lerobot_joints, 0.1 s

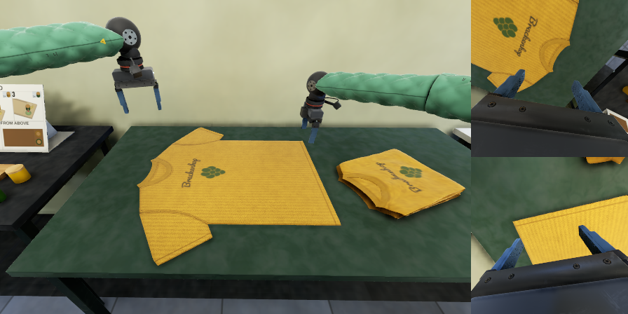R joints 100 39 -109 75 101 -80 -56, 950 -310 110, 0 0 -100, -100 1 0, 110. L joints 110 50 -101 95 -77 93 -120, 822 307 279, 0 0 -100, -27 96 0, 93. Torso joints 589. Base. Head 0 36. Camera 152 1 564, 81 0 -59, 0 -100 0
{"right_j1.pos": 100.3, "right_j2.pos": 38.9, "right_j3.pos": -109.0, "right_j4.pos": 74.9, "right_j5.pos": 100.8, "right_j6.pos": -79.6, "right_j7.pos": -55.7, "right_grip.pos": 100, "left_j1.pos": 109.6, "left_j2.pos": 49.6, "left_j3.pos": -100.6, "left_j4.pos": 95.0, "left_j5.pos": -77.4, "left_j6.pos": 92.9, "left_j7.pos": -119.6, "left_grip.pos": 85, "t1.pos": 589.1, "forward.pos": 0.0, "left.pos": 0.0, "turn_left.pos": 0.0, "pan.pos": -0.1, "tilt.pos": 35.5}

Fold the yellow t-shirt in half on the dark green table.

{"right_j1.pos": 100.1, "right_j2.pos": 38.8, "right_j3.pos": -109.3, "right_j4.pos": 74.8, "right_j5.pos": 100.9, "right_j6.pos": -79.2, "right_j7.pos": -55.8, "right_grip.pos": 65, "left_j1.pos": 109.2, "left_j2.pos": 48.4, "left_j3.pos": -100.8, "left_j4.pos": 92.5, "left_j5.pos": -77.4, "left_j6.pos": 92.8, "left_j7.pos": -116.1, "left_grip.pos": 58, "t1.pos": 589.0, "forward.pos": 0.1, "left.pos": -0.2, "turn_left.pos": 0.0, "pan.pos": -0.1, "tilt.pos": 35.5}
